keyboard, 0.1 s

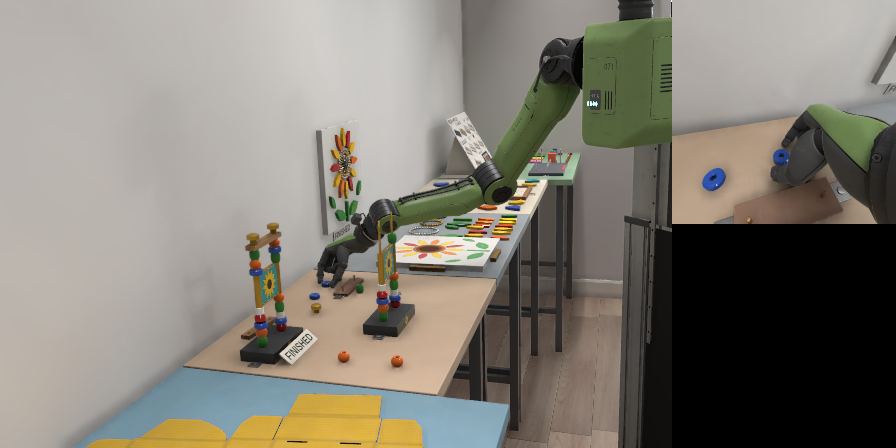R -55 540 1721, -40 86 -31, -61 0 80, 20, tips 16 23 124, 15 73 125, 6 44 74, -10 40 66. Base. Camera 554, -1 22 97, 100 6 0

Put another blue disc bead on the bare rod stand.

> x5 thumb 0 1 0
